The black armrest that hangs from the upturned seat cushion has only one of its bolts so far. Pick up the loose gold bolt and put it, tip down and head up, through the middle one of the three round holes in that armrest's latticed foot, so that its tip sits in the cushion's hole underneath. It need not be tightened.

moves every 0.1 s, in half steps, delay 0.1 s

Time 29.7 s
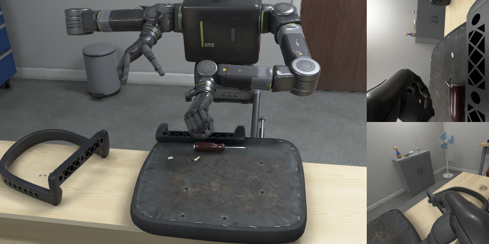C530 R460640572525567430407495463096t515488623i521606624m504606625r487607622l472604602e401618646 L506678539537569438573519566000t518461607i519448609m507457574r490460566l479461560e585651581

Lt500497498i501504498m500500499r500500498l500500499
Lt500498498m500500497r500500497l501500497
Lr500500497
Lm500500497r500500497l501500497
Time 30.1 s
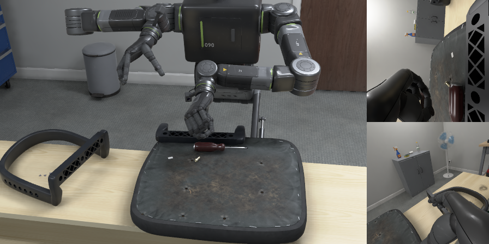C530 R460640572525567430407495463096t515488623i521606624m504606625r487607622l472604602e401618646 L506678539537569438573519566000t517461606i520449608m507457571r490460564l479461558e585651581

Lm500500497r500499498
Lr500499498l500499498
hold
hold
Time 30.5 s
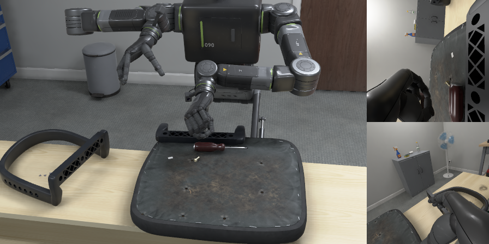C530 R460640572525567430407495463096t515488623i521606624m504606625r487607622l472604602e401618646 L506678539537569438573519566000t517461606i520449608m507456569r490459561l479460555e585651581

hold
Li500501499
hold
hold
